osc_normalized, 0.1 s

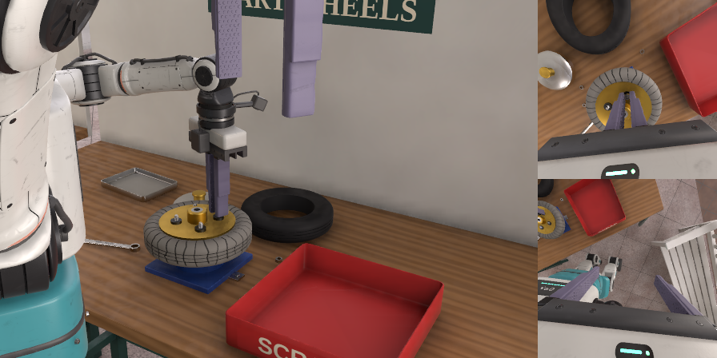R 280 -276 492, 0 0 -100, 0 -100 0, 128. L 436 226 121, 0 0 -100, 15 -99 0, 12. Base. Camera 53 -747 620, 41 82 -39, 90 -44 1

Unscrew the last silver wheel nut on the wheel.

[0.000, 0.000, 0.000, 0.000, 0.000, 0.000, -1.00, 0.000, 0.000, 0.000, 0.001, 0.000, 0.350, 1.00, 0.000, 0.000, 0.000]
